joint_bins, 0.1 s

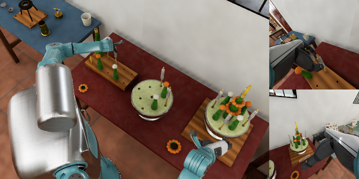R joints 75 50 -44 98 -114 76 -113, 573 -236 552, 17 55 -82, 96 -29 0, 96, tips 15 -12 123, 21 106 124, 4 106 125. L joints 4 59 -9 92 17 -81 118, 407 606 223, 33 6 -94, 16 -99 0, 28, tips 21 -15 125, 21 -78 125, 5 -40 64. Torso joints 439. Camera 165 -466 1533, 18 48 -86, 94 -33 1

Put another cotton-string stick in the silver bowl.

128 128 128 128 128 128 128 255 128 128 128 128 128 128 128 128 128 130 126 126 125 127 130 127 75 128 128 128 128 128 128 128 128 128 128
